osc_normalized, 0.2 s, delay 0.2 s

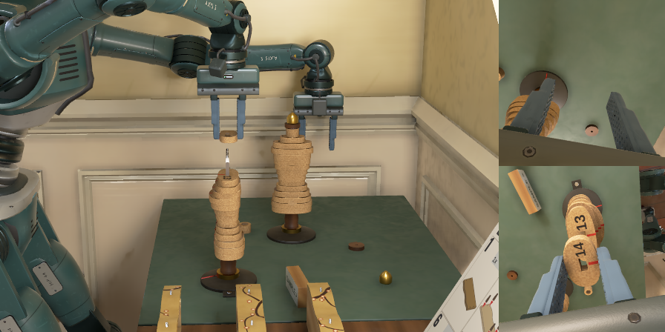R 431 -142 298, 0 0 -100, -100 -1 0, 32. L 639 210 181, 0 0 -100, 100 -3 0, 55. Base. Camera 416 -1600 644, 4 96 -27, 100 -4 0

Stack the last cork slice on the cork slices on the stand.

[-0.001, -0.002, -0.006, 0.000, 0.000, 0.000, 0.48, 0.000, 0.000, 0.000, 0.000, 0.000, 0.000, -0.01, 0.000, 0.000, 0.000]
